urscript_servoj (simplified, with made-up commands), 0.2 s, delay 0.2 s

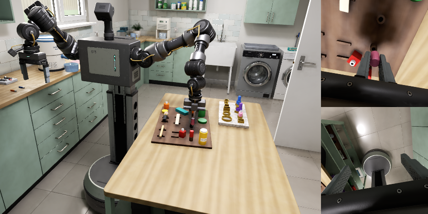R joints 132 -1 -127 67 -75 53 151, 586 -93 324, 0 0 -100, 0 -100 0, 110. L joints -3 121 -34 117 -44 12 123, 288 605 90, 0 0 -100, -16 99 0, 19. Torso joints 728. Base. Camera 1441 753 665, -88 -25 -40, -29 96 3
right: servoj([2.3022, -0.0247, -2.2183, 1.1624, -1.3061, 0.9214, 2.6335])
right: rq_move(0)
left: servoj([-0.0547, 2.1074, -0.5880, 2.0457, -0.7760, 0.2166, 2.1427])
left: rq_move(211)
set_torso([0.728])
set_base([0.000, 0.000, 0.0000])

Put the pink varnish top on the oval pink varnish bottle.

right: servoj([2.3018, -0.0260, -2.2180, 1.1617, -1.3060, 0.9213, 2.6343])
left: servoj([0.1713, 2.2049, -0.8808, 1.9900, -0.7386, 0.3340, 2.1309])
left: rq_move(255)
set_base([0.000, 0.000, 0.0002])
